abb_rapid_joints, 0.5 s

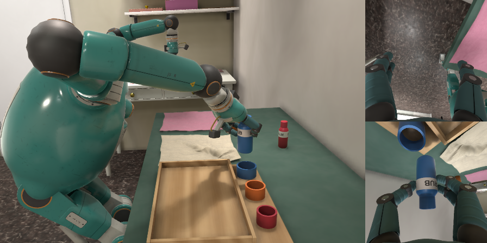R joints 100 132 -84 130 123 -28 -117, 453 -368 906, 59 39 -70, -56 83 0, 36, tips 0 -26 145, 12 27 146, -12 26 146. L joints 80 108 -35 108 -70 99 -61, 428 421 957, 0 0 -100, 0 -100 0, 126, tips 0 75 145, 12 -74 147, -12 -74 147. Torso joints 349. Base. Camera 119 -1075 1196, 21 93 -32, 97 -24 -4
T_ROB_R: MoveAbsJ [100.0,131.7,-84.1,130.2,123.2,-28.1,-117.2], vmax, fine, tool0;
T_ROB_R: g_MoveTo 35.7;
T_ROB_R: Set_thumb [0.0,-26.3,145.1];
T_ROB_R: Set_index [11.5,26.8,146.4];
T_ROB_R: Set_middle [-11.5,26.1,146.2];
T_ROB_L: MoveAbsJ [80.5,108.4,-34.6,107.7,-70.0,99.3,-60.7], vmax, fine, tool0;
T_ROB_L: g_MoveTo 126.1;
T_ROB_L: Set_thumb [0.0,75.1,145.4];
T_ROB_L: Set_index [11.5,-74.1,146.5];
T_ROB_L: Set_middle [-11.5,-74.1,146.5];
Set_torso [349.5];
Set_base [0.0,0.0,0.0];

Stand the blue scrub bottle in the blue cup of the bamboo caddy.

T_ROB_R: MoveAbsJ [103.9,135.0,-92.0,128.2,129.9,-29.7,-129.7], vmax, fine, tool0;
T_ROB_R: g_MoveTo 20.7;
T_ROB_R: Set_thumb [0.0,-11.2,140.3];
T_ROB_R: Set_index [11.5,15.0,143.4];
T_ROB_R: Set_middle [-11.5,14.5,143.2];
T_ROB_L: MoveAbsJ [80.5,108.5,-34.6,107.8,-70.1,99.3,-60.7], vmax, fine, tool0;
Set_base [0.1,-0.2,0.0];
